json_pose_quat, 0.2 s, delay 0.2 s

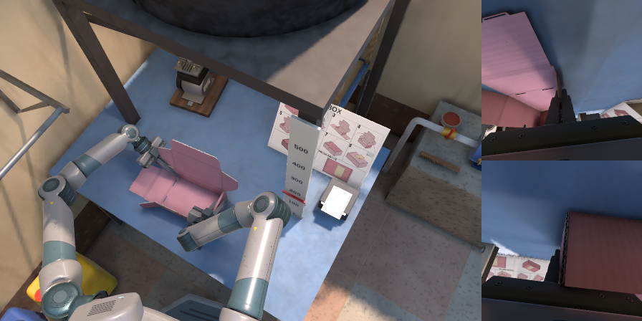R 600 -16 29, 82 -14 -56, 18 98 2, 10. L 667 206 29, -16 -69 -70, 97 -23 0, 3. Base. Camera 104 -349 1548, 41 19 -89, 29 -96 -7
{"right": {"position": [0.600, -0.016, 0.029], "rotation": [0.468, 0.086, 0.879, -0.036], "gripper": 0.010}, "left": {"position": [0.667, 0.206, 0.029], "rotation": [0.240, 0.723, 0.573, -0.302], "gripper": 0.003}, "base": [0.000, 0.000, 0.000]}

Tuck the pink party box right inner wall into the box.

{"right": {"position": [0.597, -0.015, 0.011], "rotation": [0.519, 0.086, 0.849, -0.053], "gripper": 0.008}, "left": {"position": [0.664, 0.205, 0.023], "rotation": [0.231, 0.729, 0.567, -0.305], "gripper": 0.000}}
